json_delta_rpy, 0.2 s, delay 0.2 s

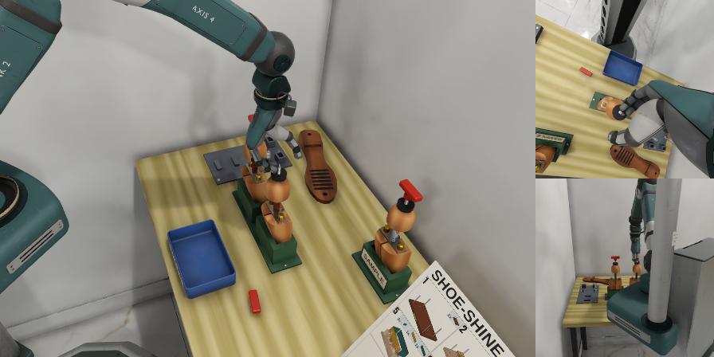R 470 -360 1058, 27 -54 -80, -36 71 -60, 45, tips 15 17 124, 21 77 126, 4 77 126. Base. Camera -187 -633 1687, 65 31 -69, 46 -89 4

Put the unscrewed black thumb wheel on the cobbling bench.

{"arm": {"position": {"x": -0.1, "y": 3.5, "z": -0.3}, "rotation": {"roll": -0.6, "pitch": -3.1, "yaw": -14.6}, "grip": 0.50}}
